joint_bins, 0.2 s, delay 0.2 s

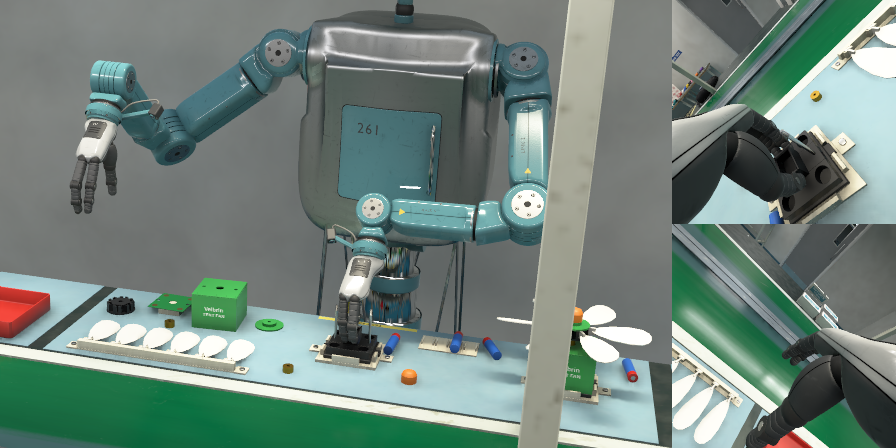R joints 14 48 21 111 52 -91 2, 446 -469 271, 0 0 -100, 100 0 0, 96, tips 15 -11 123, 24 103 125, 6 105 125. L joints 47 14 -92 103 4 -90 92, 373 -6 48, 1 1 -100, -100 -1 -1, 29, tips 16 -24 124, 21 -68 125, 4 -68 125. Torso joints 348. Base. Camera 2046 339 810, -93 -21 -31, -24 97 5

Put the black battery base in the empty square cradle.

116 123 126 146 144 130 110 163 128 135 128 128 122 128 128 121 128 130 129 130 133 130 123 126 92 128 130 128 128 127 128 128 127 128 128 128 128 128
